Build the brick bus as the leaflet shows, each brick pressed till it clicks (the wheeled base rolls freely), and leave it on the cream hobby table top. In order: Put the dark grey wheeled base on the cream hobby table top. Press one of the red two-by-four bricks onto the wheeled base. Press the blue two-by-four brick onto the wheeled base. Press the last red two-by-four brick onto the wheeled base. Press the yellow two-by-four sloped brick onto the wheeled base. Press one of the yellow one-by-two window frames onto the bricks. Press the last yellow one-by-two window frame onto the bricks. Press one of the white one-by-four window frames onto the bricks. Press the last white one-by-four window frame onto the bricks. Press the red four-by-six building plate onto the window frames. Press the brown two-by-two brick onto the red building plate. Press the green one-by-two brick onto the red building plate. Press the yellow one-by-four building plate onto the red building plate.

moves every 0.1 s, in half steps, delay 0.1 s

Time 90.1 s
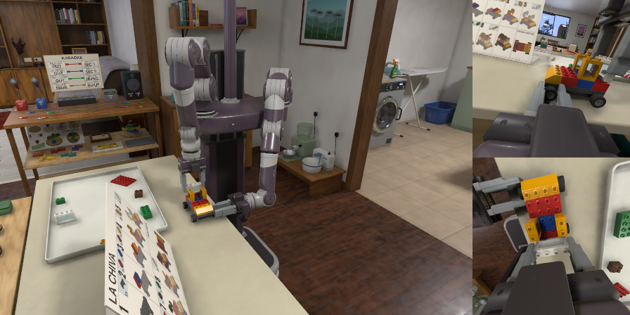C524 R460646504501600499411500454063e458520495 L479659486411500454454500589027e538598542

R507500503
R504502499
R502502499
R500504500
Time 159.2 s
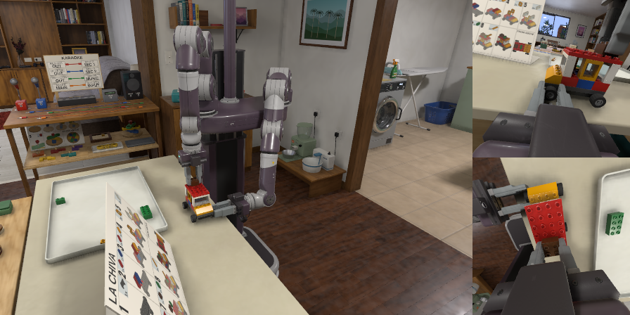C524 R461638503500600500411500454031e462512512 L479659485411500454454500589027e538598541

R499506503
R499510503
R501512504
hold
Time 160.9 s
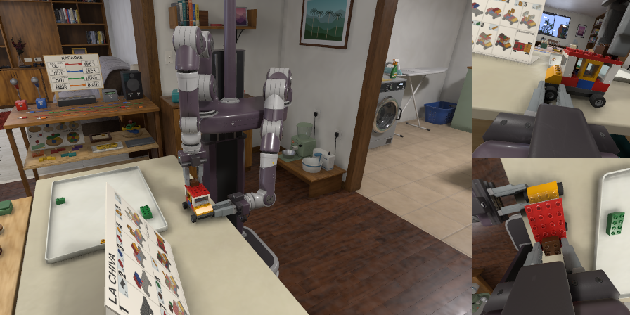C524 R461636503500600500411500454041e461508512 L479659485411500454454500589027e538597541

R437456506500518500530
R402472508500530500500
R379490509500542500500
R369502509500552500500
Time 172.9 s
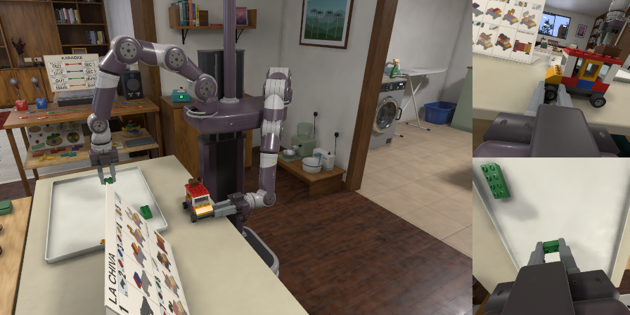C524 R386637503499600500412499452031e412515518 L479659485411500454454500589027e538598541

R639474484
R639474484e570458465 Le499500498
R637474485501502497500
R636474483
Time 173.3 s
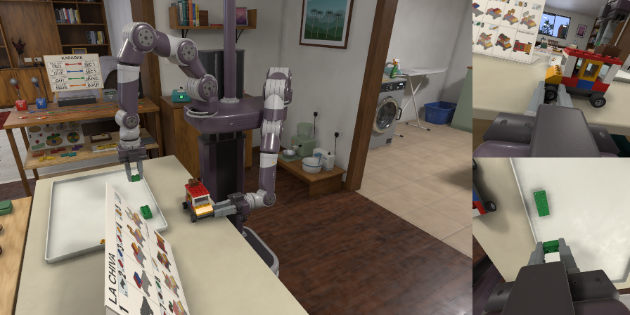C524 R414631500499600500412499453031e428506511 L479659485411500454454500589027e538598541

R637478485499502498500
R637480485
R637484485
R632488481502502499500
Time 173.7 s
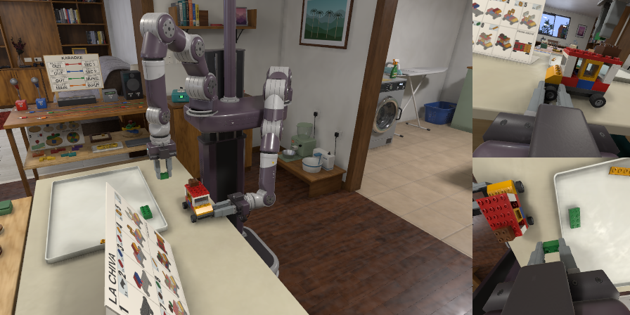C524 R442628497499600499411499454031e448501503 L479659485411499454454500589027e538598541

R618500481
R597512483
R562524488
R529526493
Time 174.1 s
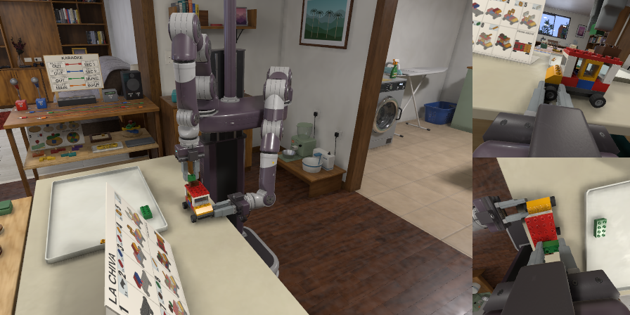C524 R462630495499600500411499455031e463503501 L479659485411499454454500589027e538597541

R509516496
hold
hold
hold
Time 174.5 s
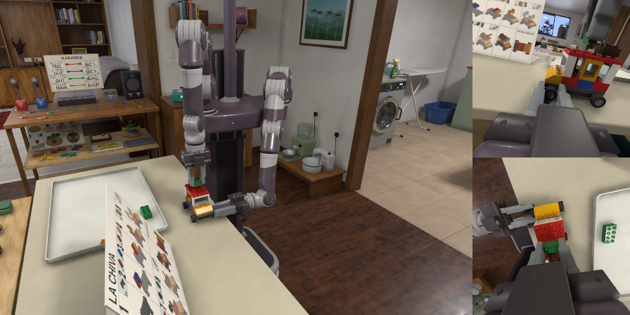C524 R466634493500600500411500455031e466507503 L479659485411499454454500589027e538598541

R501500502
hold
hold
hold
R500506507
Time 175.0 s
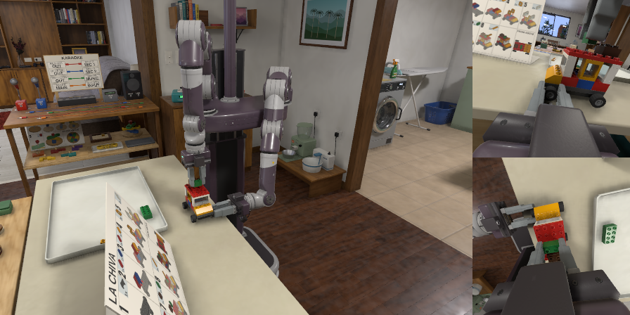C524 R466634493500600500411500455031e466507502 L479659485411499454454500589027e538598541

R499512510
R499512506
R501508502
R503506498
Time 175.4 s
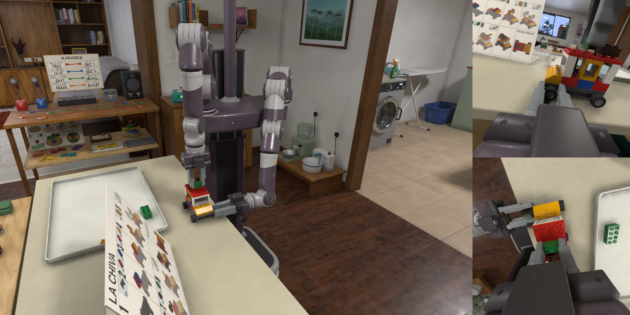C524 R465636494500600500411500455031e465510503 L479659485411499454454500589027e538598541

R503504498
R503504498
R502502499
R499502498
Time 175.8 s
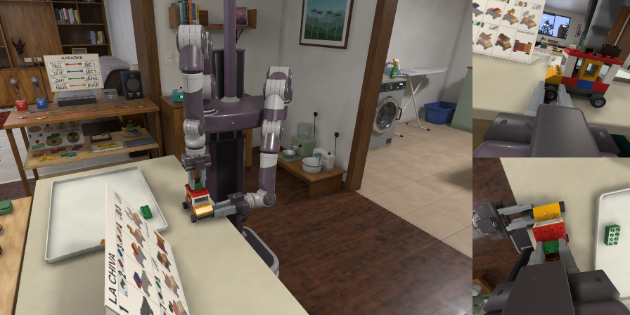C524 R466637493500600500411500455031e466511502 L479659485411500454454500589027e538598541

R497502499
R497502502
R499502506
R500502507
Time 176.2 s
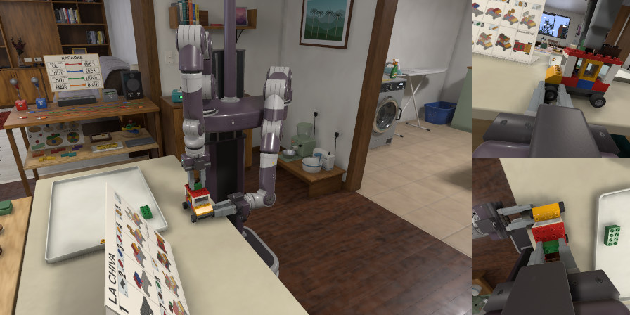C524 R465637493500600500411500455031e465511503 L479659485411499454454500589027e538598541

R503502508
R505502504
R507500503
R504500499
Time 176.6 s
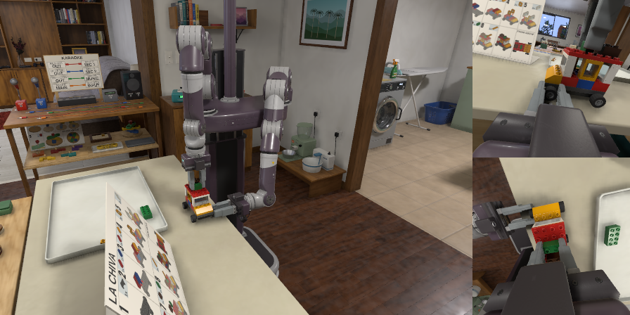C524 R466637494500600499411499455031e466511502 L479659485411499454454500589027e538598541

R503500498
R502502499
R500504500
R501508502
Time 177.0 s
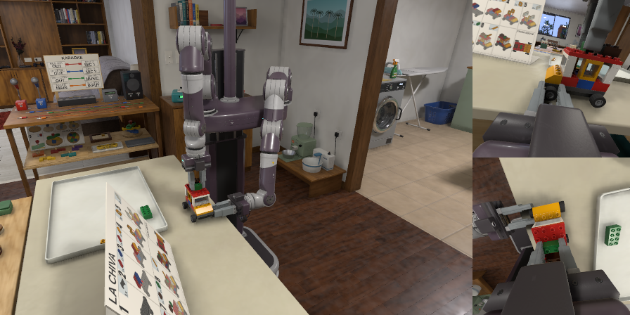C524 R466638494500600500411500455031e466512502 L479659485411500454454500589027e538598541

R501508502
hold
hold
R503502501
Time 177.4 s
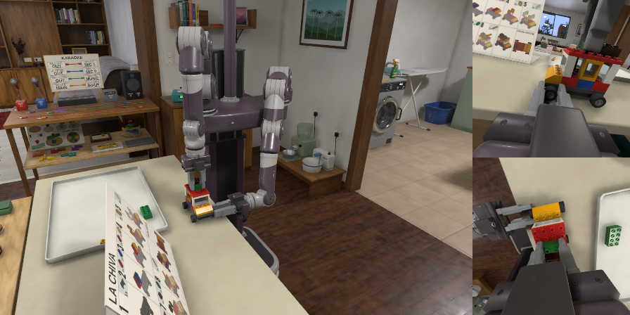C524 R466638494500600500411500455031e465512503 L479659485411500454454500589027e538597541

R503498501500500500510
R503496501
R501496502
hold
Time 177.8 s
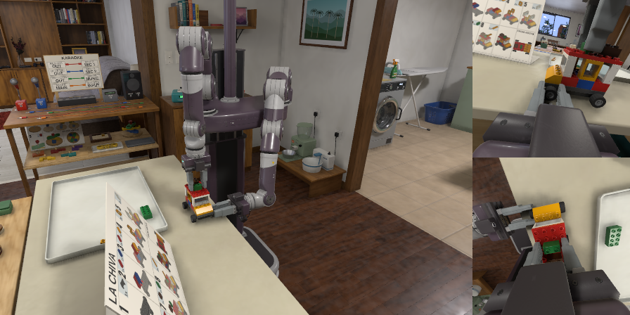C524 R466638493500600500411500455041e466512503 L479659485411500454454500589027e538597541

R501496502
R501480502
R494464499
R474454483500502500500
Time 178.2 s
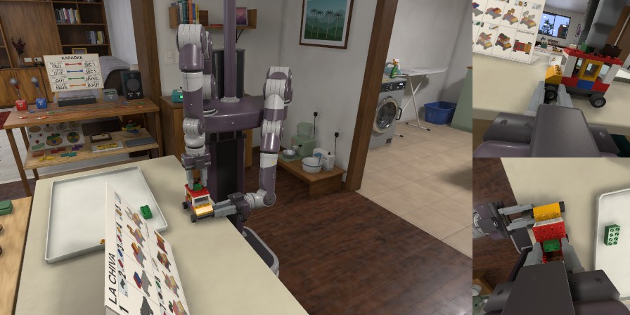C524 R465634493500600499411500455041e465508503 L479659485411500454454500589027e538597541

R448456465500504500529
R419476448500506500500
R401498439501510502500
R394516436501514502500
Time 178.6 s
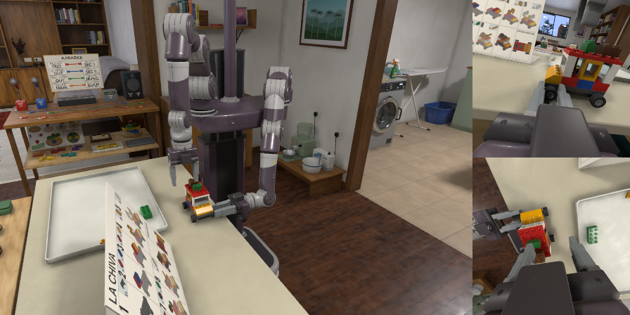C524 R451629483501600500409501459070e454504499 L479659485411500454454500589027e538597541

R392524435499514503500
R392530433498514501500
R393534434499514503500
R393538434499516503500
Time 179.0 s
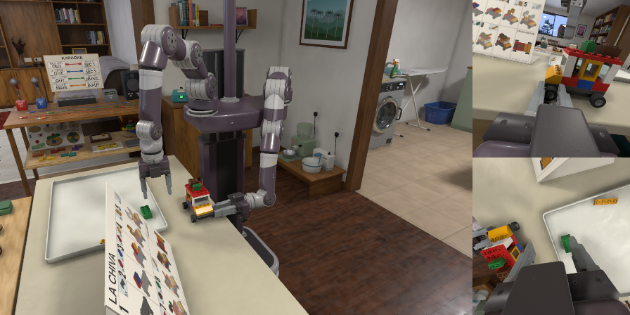C524 R429635469501600500405501468070e439514494 L479659485411500454454500589027e538597541

R396538435499516503500
R396540435498514501500
R400542437497510502500
R419550451498508504500
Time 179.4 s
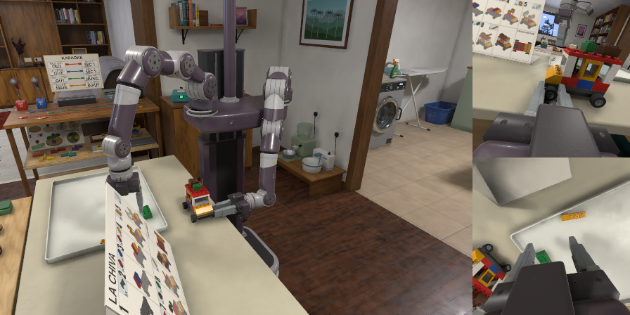C524 R408644455502600500403502477070e428530490 L479659485411500454454500589027e538597541

R441556465
R468552481
R486538493
R497520499
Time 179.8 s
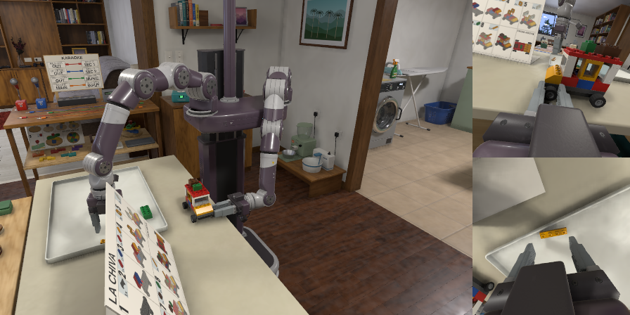C524 R400654450501600501402501479070e424544488 L479659485411500454454500589027e538597541

hold
hold
hold
Re492500496
hold
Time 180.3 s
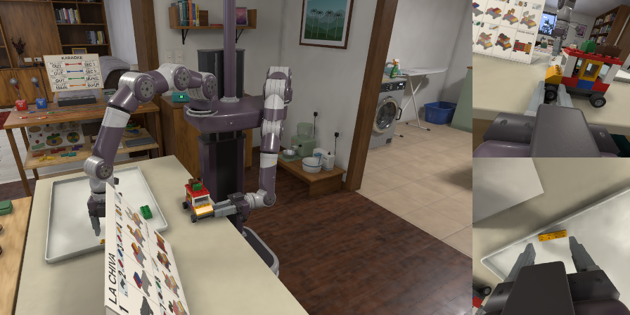C524 R400655450500600500402500479070e424544488 L479659485411500454454500589027e538597541

hold
R497512502
R494526502500498500500
R495530503
